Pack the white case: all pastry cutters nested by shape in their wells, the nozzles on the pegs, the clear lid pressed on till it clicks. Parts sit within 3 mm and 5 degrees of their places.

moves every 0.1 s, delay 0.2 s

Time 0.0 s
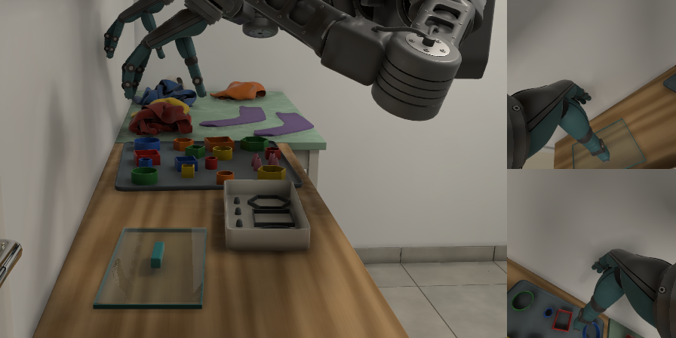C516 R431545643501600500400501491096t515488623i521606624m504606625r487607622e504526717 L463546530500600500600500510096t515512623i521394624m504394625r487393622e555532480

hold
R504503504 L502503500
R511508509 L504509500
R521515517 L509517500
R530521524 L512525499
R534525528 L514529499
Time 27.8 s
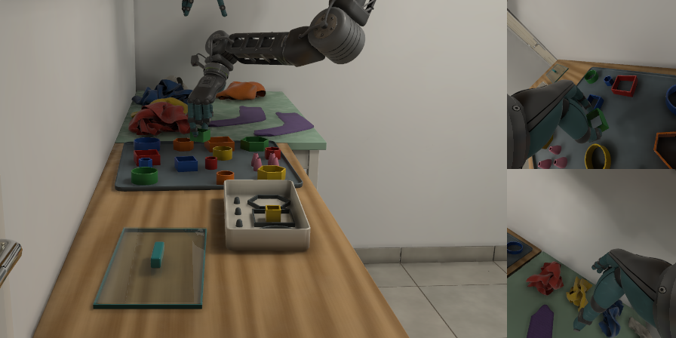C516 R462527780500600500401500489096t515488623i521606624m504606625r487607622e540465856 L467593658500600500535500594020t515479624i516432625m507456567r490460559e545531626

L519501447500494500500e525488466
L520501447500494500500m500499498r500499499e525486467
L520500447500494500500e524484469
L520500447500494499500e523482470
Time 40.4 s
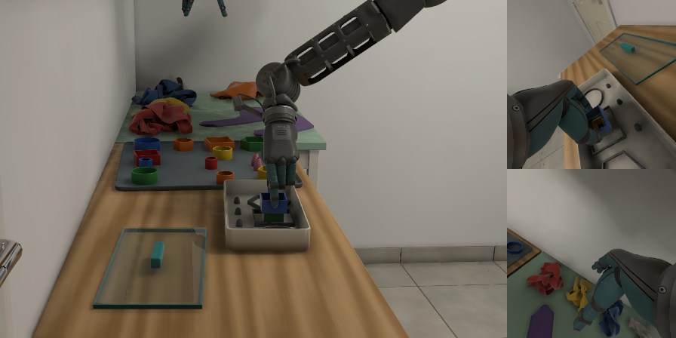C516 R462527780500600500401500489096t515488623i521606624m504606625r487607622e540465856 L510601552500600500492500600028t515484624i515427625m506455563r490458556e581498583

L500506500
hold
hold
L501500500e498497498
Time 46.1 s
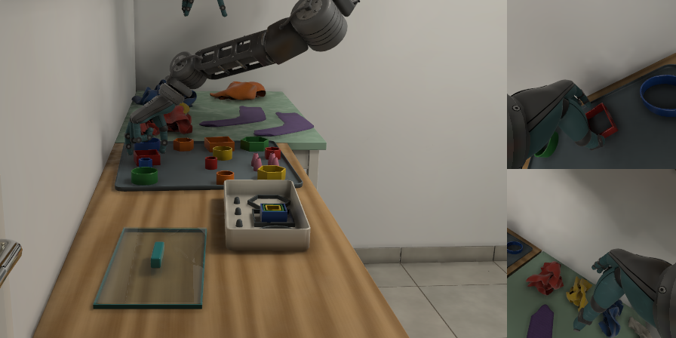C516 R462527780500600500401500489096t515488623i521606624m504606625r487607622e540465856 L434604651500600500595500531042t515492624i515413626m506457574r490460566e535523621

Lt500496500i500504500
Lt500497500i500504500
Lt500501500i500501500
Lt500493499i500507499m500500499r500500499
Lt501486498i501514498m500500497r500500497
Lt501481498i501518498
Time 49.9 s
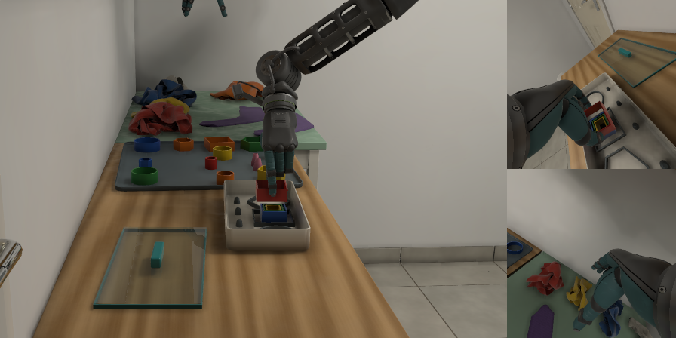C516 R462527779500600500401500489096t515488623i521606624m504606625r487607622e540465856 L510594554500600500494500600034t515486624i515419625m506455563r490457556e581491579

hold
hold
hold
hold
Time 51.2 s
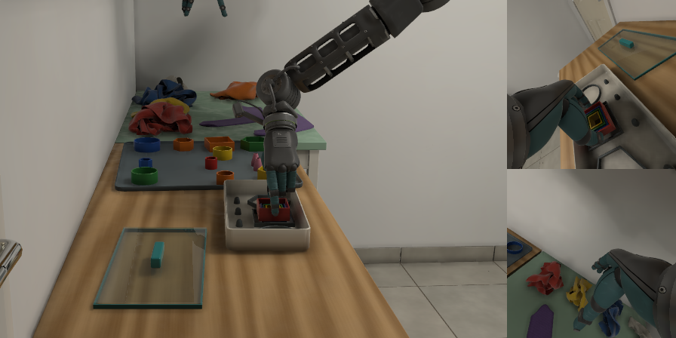C516 R462527780500600500401500489096t515488623i521606624m504606625r487607622e540466856 L510604554500600500492500600034t515486624i515419625m506455563r490457556e580500583

hold
L500500500
hold
Lt501485498i501515498
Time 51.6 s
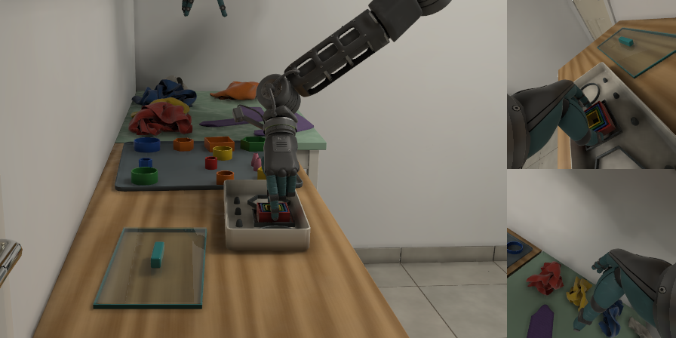C516 R462527780500600500401500489096t515488623i521606624m504606625r487607622e540465856 L510605553500600500492500600034t515486624i515419625m506455563r490457556e580501584

Lt500495500i500505500
Lt500501500i500499500
Lt500503500i500497500
Lt500505500i500495500
L500499500t500514500i500486500m500501505r500501504
L500497500t500512500i500489500m500502507r500502506
L500487500t500508500i500494500m500501509r500502507
L499477502500501500500t500501500m500500506r500501505
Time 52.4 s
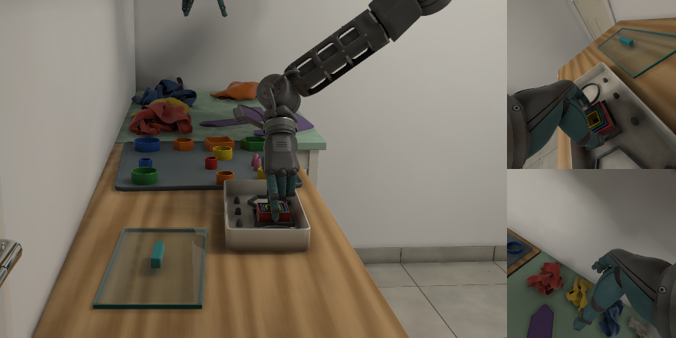C516 R462527780500600500401500489096t515488623i521606624m504606625r487607622e540465856 L510605553500600500492500600044t515493625i515412626m506456564r490458557e580501584

L496471516500506500500m500499504r500500504
L493474534500512500500
L491484549500516500500
L489494555500516499500m500500501
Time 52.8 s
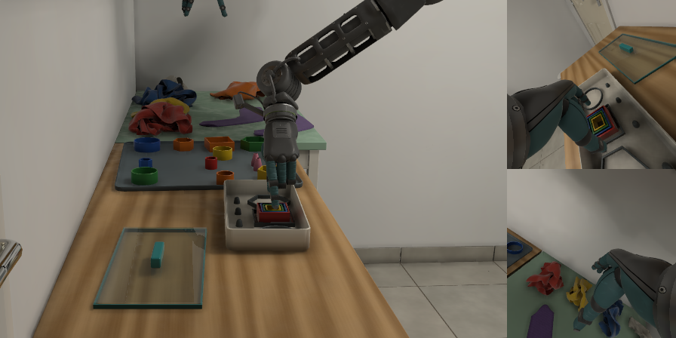C516 R462527779500600500401500489096t515488623i521606624m504606625r487607622e540465856 L509596557500600500497500600054t515501625i515406626m506457573r490460565e582492580

L488499558501516499500e498511505
L487500558501516500500
L487500556501516500500
L488501557500516500500
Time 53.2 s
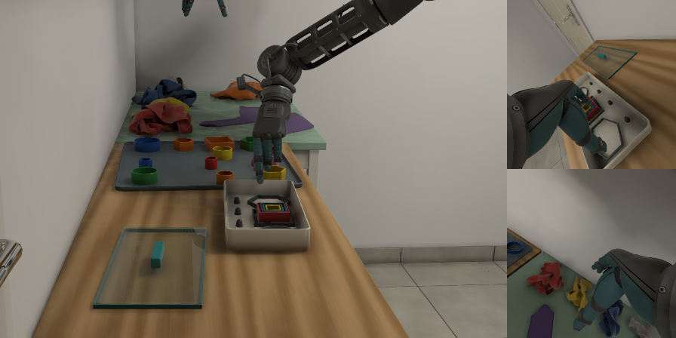C516 R462527780500600500401500489096t515488623i521606624m504606625r487607622e540465856 L505593576500600500517500599054t515500625i515406626m506456574r490459566e582494581

L488500557500516501500
L488500558501516501500
L487500557501516500500e491521514
L487500557500516500500
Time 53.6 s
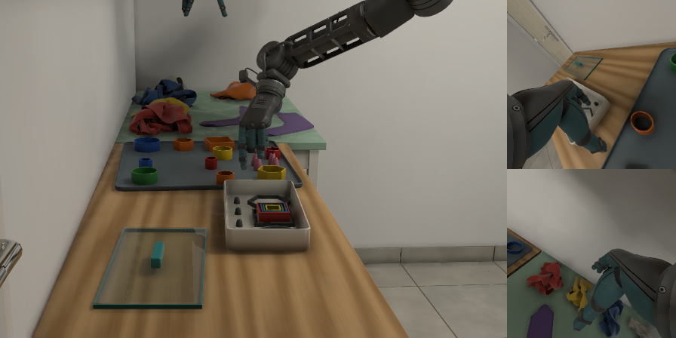C516 R462527780500600500401500489096t515488623i521606624m504606625r487607622e540465856 L499593599500600500539500592054t515500625i515406626m506456574r490459566e581502585

L487499557500517500500
L489500557500517500500
L488500556501516500500
L488500557501516501500e484521521
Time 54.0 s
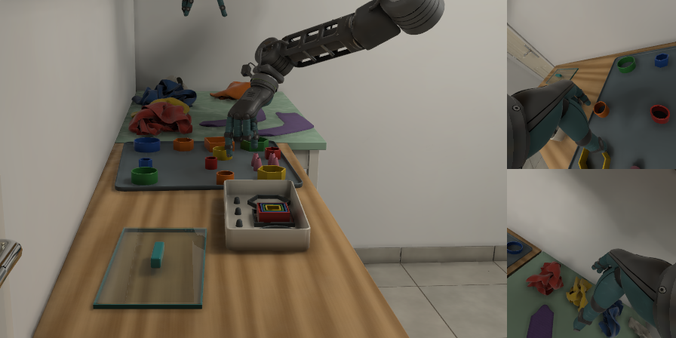C516 R462527780500600500401500489096t515488623i521606624m504606625r487607622e540465856 L493593622500600500559500581054t515500625i515406626m506456574r490459566e577512592

L488500557501516501500e482519521
R500500500 L488500556500516500500
L488500556500516500500
L487499557500516500500
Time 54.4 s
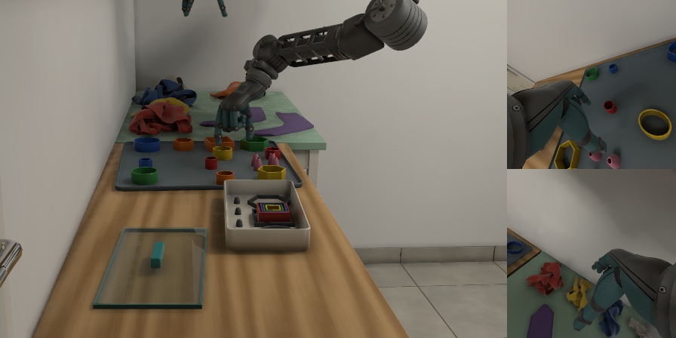C516 R462527780500600500401500489096t515488623i521606624m504606625r487607622e540465856 L487593645500600500576500565054t515500625i515406626m506456574r490459566e570521600

L488499557501516500500e479514527
L488500557501516500500e477512527
L488503556500516501500e478511528
L489506553500516501500
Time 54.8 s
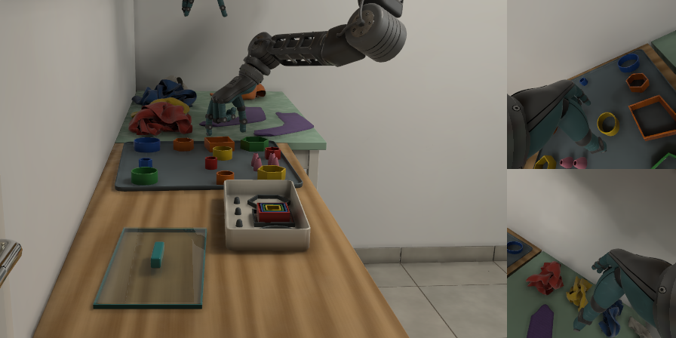C516 R462527780500600500401500489096t515488623i521606624m504606625r487607622e540465856 L482593668501600500588500547054t515500625i515406626m506456574r490459566e562528611

L492513540501513500500
L495517523501510500500
L498514509
L499505502500502500500
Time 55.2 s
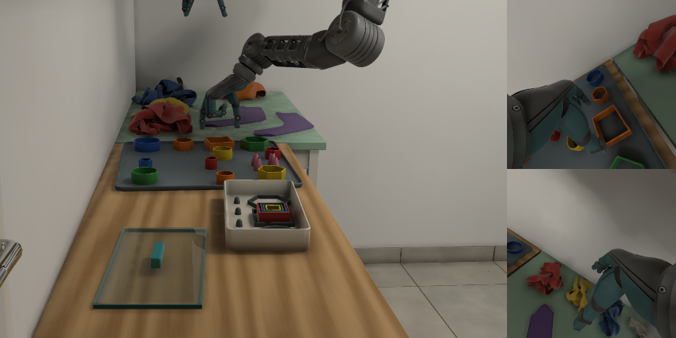C516 R462527780500600500401500489096t515488623i521606624m504606625r487607622e540465856 L476596689500600500596500527054t515500625i515406626m506456574r490459566e554532622

hold
L500500499
hold
hold
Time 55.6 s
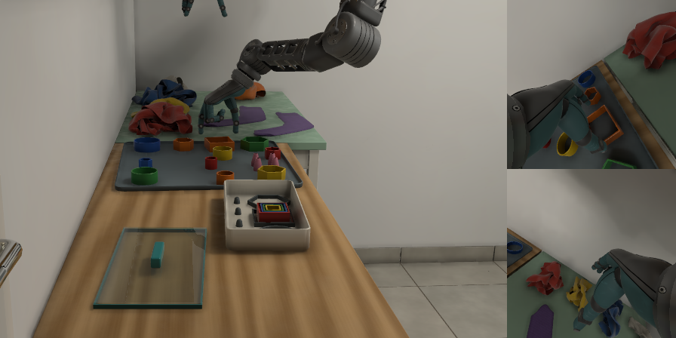C516 R462527780500600500401500489096t515488623i521606624m504606625r487607622e540465856 L476599691500600500598500522054t515500625i515406626m506456574r490459566e553532624

L501505499500496500500t500498500i500502500
L503510499500494500500t500491501i500508501m500500498r500500499
L503513500500495500500t500497500i500503500m500500499r500501500
L501512500t500502500i500498500m500500501r500500501
L499511500t500505499i500495499m500500501r500500501
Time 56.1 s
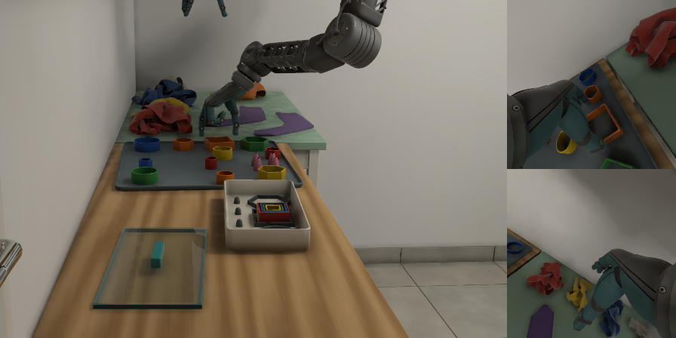C516 R462527780500600500401500489096t515488623i521606624m504606625r487607622e540465856 L476601691500600500596500526051t515498625i515408626m506456574r490459566e554533625

L500509500
hold
L500502500
hold
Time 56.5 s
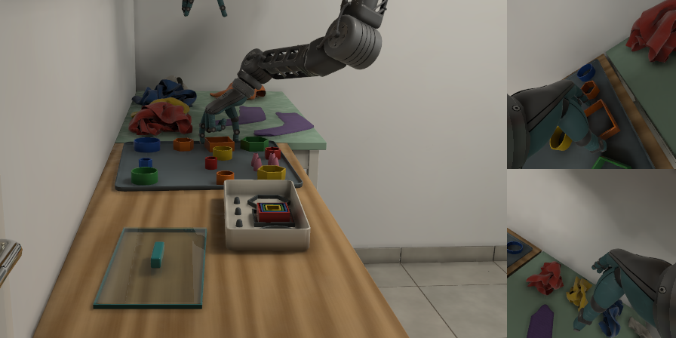C516 R462527780500600500401500489096t515488623i521606624m504606625r487607622e540465856 L477606691500600500596500528053t515499624i515407625m506456574r490460566e554534627

hold
Lt500494500i500505500
hold
Lt500494500i500505500
Lt500494500i500505500
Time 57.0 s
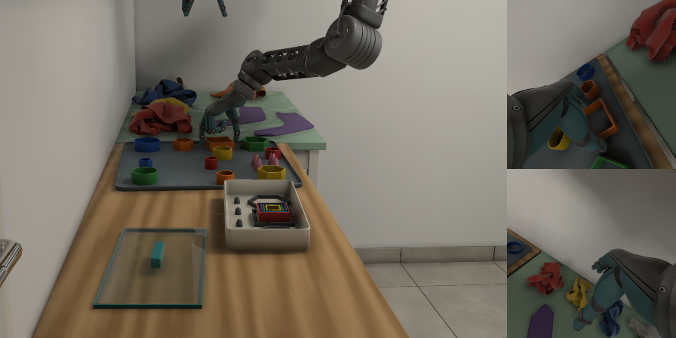C516 R462527780500600500401500489096t515488623i521606624m504606625r487607622e540465856 L477606691500600500596500528052t515499624i515407625m506456574r490460566e555534627

Lt500495500i500505500
Lt500499500i500501500
Lt500493500i500507500m500500499r500500499
Lt501485500i501515500m500500497r500500497
L500498500t501480499i501520499
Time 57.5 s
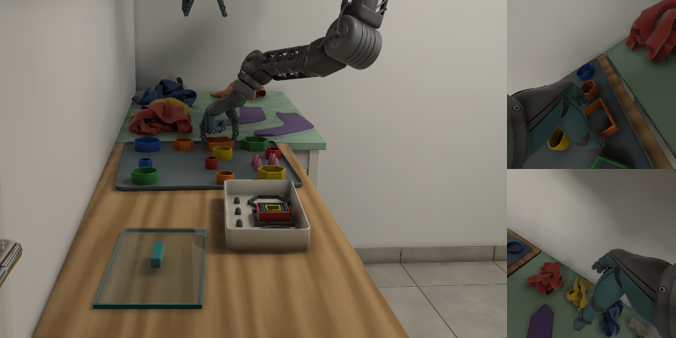C516 R462527780500600500401500489096t515488623i521606624m504606625r487607622e540465856 L477606691500600500596500528044t515493624i515412625m506456574r490460566e555534627

L500488500m500500497r500500497e497497495
L500476497500499500500t501480498i501520498m500500497r500500497e498496490
L502468485500495500500m500500497r500500497e503495484
L506469471500490500500m500500497r500500497e510494478
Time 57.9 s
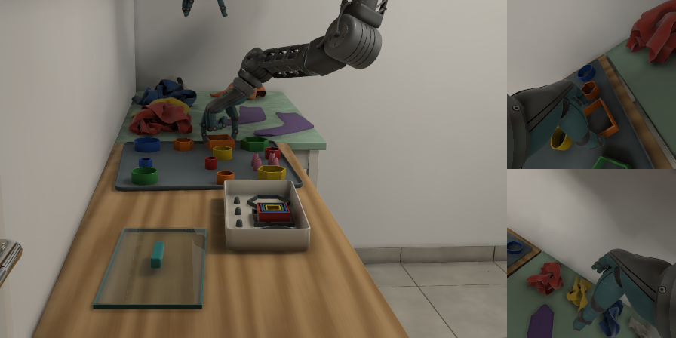C516 R462527780500600500401500489096t515488623i521606624m504606625r487607622e540465856 L477601691500600500596500529041t515491625i515414625m506456570r490460562e554533625

L510479456500486500500e516491473
L511491447500484500500m500500497r500499497e519489471
L512499444500484499500
L512501443500484499500m500500497r500499498
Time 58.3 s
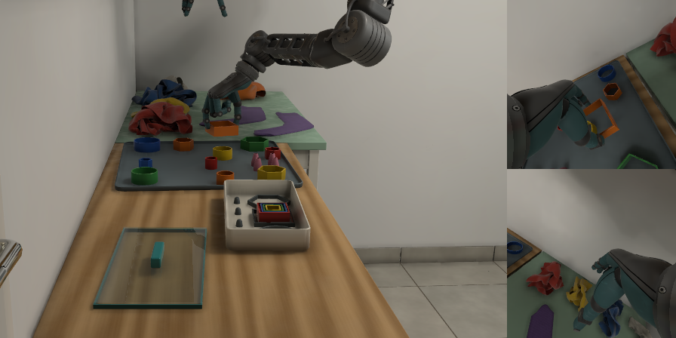C516 R462527780500600500401500489096t515488623i521606624m504606625r487607622e540465856 L480592675500600500589500545041t515491624i514414625m506456567r490459559e560530615

L512501443500485500500
L512501443499485500500m500499498r500499499e518483473
L512500443499484500500e516481474
L511500443500484500500e515480475
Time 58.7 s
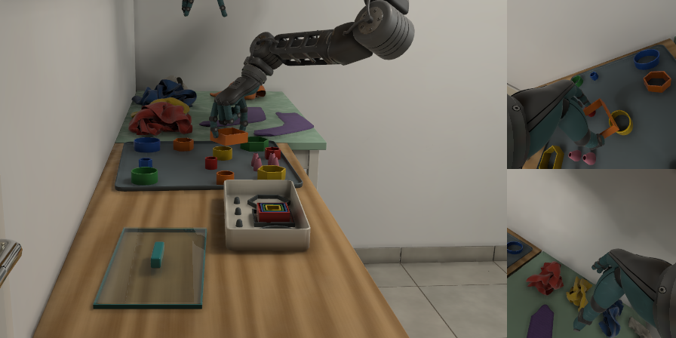C516 R462527780500600500401500489096t515488623i521606624m504606625r487607622e540465856 L486593652500600500578500563041t515491624i514414625m506456564r490458557e569524604

L512501443500484499500e516479476
L513501443500485499500e514478478
L512500443499484500500e513477479
L512500443499484500500
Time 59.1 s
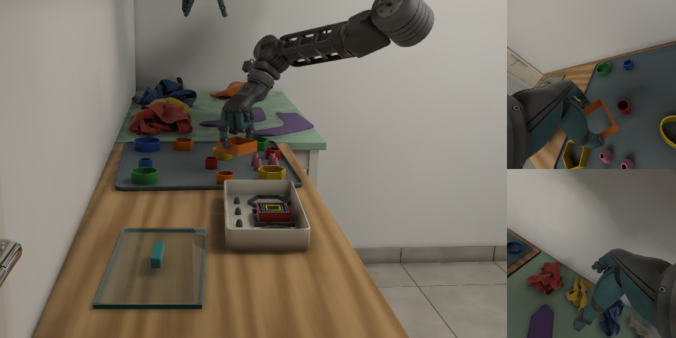C516 R462527780500600500401500489096t515488623i521606624m504606625r487607622e540465856 L491593632500600501564499577042t515491624i514414625m506455563r490458556e574517597

L512500443500484500500
L512500443500485500500
L512500442499485499500
L512500443499485499500
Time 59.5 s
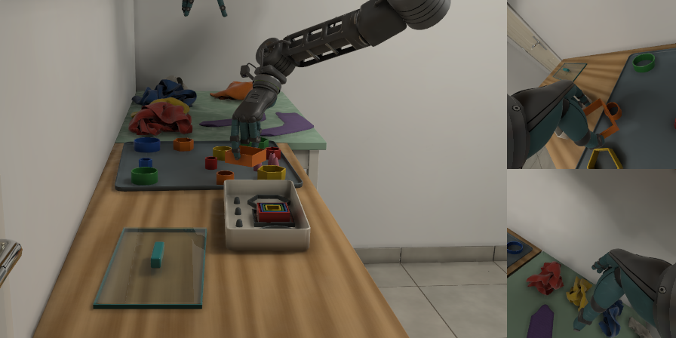C516 R462527780500600500401500489096t515488623i521606624m504606625r487607622e540465856 L497593609500600501545500589042t515491624i514414625m506455563r490458556e579508589

L512500443499484500500e503477487
L512500443500484500500
L512500442500484500500
L512500442500484500500
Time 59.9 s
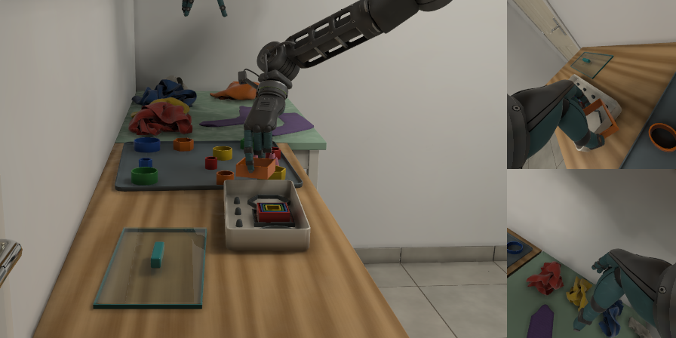C516 R462527780500600500401500489096t515488623i521606624m504606625r487607622e540465856 L503593583500600500522500598042t515491624i514414625m506455563r490458556e582496582

L513501443499485499500t500480498i503520499r499499499
L511502446499485499500
L509505458500488500500
L505508474500492500500
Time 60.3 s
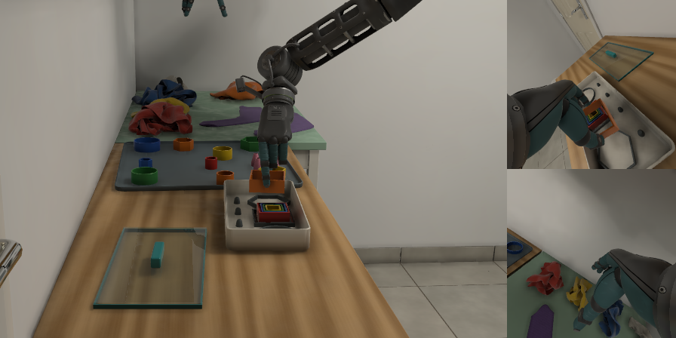C516 R462527780500600500401500489096t515488623i521606624m504606625r487607622e540465856 L509593560500600500500500600042t514491624i516414626m506455563r489457556e583491580

L503507488
L501503497499499500500
hold
hold
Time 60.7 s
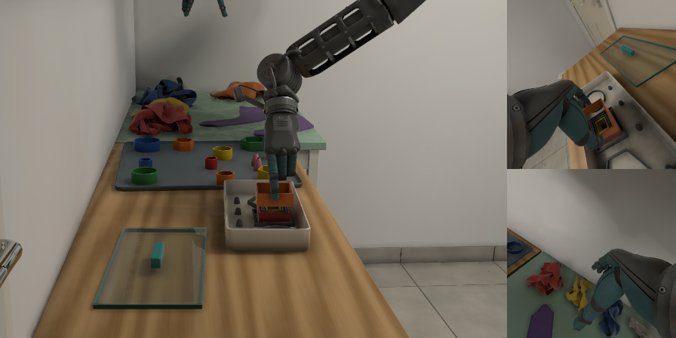C516 R462527780500600500401500489096t515488623i521606624m504606625r487607622e540465856 L510595553500600500493500600041t514491624i516414626m506455563r489457556e582493580

Lt503481498i500520498
hold
hold
L499503501500498500500
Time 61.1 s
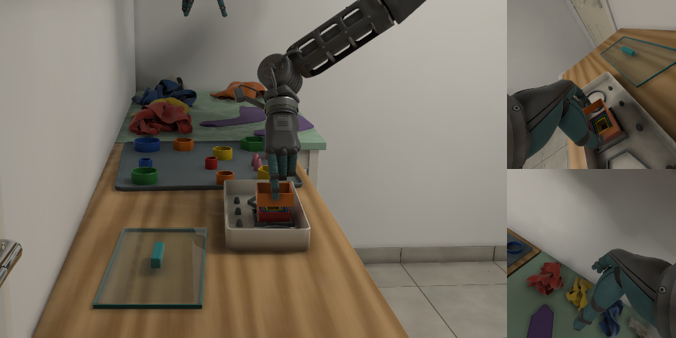C516 R462527780500600500401500489096t515488623i521606624m504606625r487607622e540465856 L510595553500600500493500600042t514491624i516414626m506455563r489457556e582493580

L499507502500497500500
L500514502
L501519501
L500520500
